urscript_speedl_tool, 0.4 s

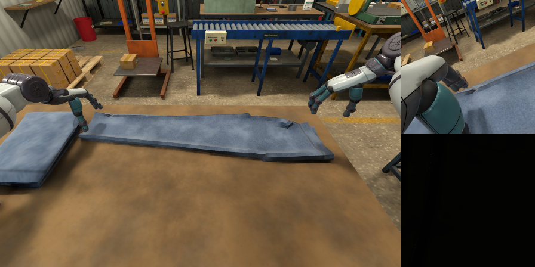R 487 430 588, 3 100 -2, -97 3 26, 90, tips 21 3 153, 30 113 155, 6 113 155. L -461 502 650, 21 98 6, 0 6 -100, 119, tips 22 14 152, 30 -125 155, 6 -130 154. Base. Head 0 43. Camera 591, 0 68 73, 100 0 0

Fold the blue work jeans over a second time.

speedl(in_tool([0.025, -0.034, 0.020, -0.05, -0.03, -0.50]), a=5) # right
rq_move(63) # right
set_thumb([0.000, 0.000, 0.000]) # right
set_index([0.000, 0.000, 0.000]) # right
set_middle([0.000, 0.000, 0.000]) # right
speedl(in_tool([-0.011, 0.021, 0.038, 0.04, 0.06, 0.00]), a=5) # left
rq_move(0) # left
set_thumb([0.000, 0.000, 0.000]) # left
set_index([0.000, 0.000, 0.000]) # left
set_middle([0.000, 0.000, 0.000]) # left
set_base([0.000, 0.000, 0.000])
set_head([0.00, 0.00])
